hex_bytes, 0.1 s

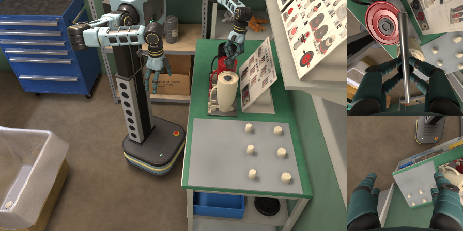R -96 793 964, 0 100 0, 47 0 88, 112, tips 19 -66 131, 19 66 131, -19 66 131, -19 -66 131. L 274 928 1317, -16 98 -15, 77 3 -64, 8, tips 21 12 129, 19 -12 130, -19 -11 130, -19 14 130. Base. Camera 1284, -3 72 69, 100 4 0

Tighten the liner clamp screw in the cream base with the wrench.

8008008008008008000008008008008008008008008008008008008007D881E82A8117E75B5FFF800800800800800800800800800800800800800800800
